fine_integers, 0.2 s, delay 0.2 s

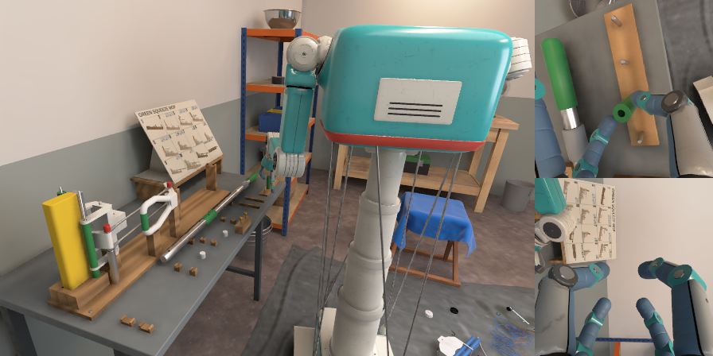R 309 124 433, 3 100 -3, 71 0 70, 42, tips 0 -28 123, 28 0 123, 0 28 123, -28 0 123. L 377 389 67, 40 12 -91, 28 -96 0, 25, tips 0 19 123, 96 0 109, 0 -19 123, -96 0 109. Base. Camera -920 295 584, 93 7 -37, 9 -99 4
30853,12422,43341,-7723,-17803,-17580,4191,0,-2766,12344,2757,0,12337,0,2765,12260,-2813,0,12319,37743,38861,6690,-29794,-4316,-6525,2466,0,1878,12318,9596,0,10866,0,-1928,12313,-9603,0,10868,0,0,0

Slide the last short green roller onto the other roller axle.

30839,12420,43343,-7721,-17799,-17581,4210,0,-2748,12272,2744,0,12341,0,2743,12258,-2826,0,12326,37728,38859,6689,-29796,-4318,-6521,1129,0,1121,12321,9593,0,10854,0,-1214,12318,-9596,0,10875,1,-4,0
